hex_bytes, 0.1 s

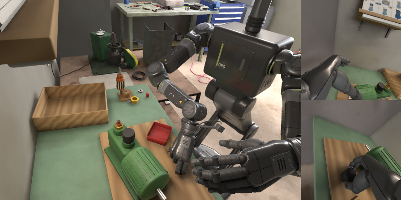R 160 627 413, 0 100 0, -39 0 -92, 35, tips 15 21 124, 24 72 125, 5 72 125, -10 43 56, -22 41 51. L 150 320 243, -64 58 51, 72 20 67, 96, tips 15 12 123, 21 -106 124, 4 -106 125, -13 -107 122, -28 -104 102. Base. Camera 670, 3 60 80, 100 -6 0

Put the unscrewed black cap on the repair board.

800800800800800800C727F375F83280E8588187FF845818800800800800800800800800800800800800000800800800800800800800800800800800800800800800800800800
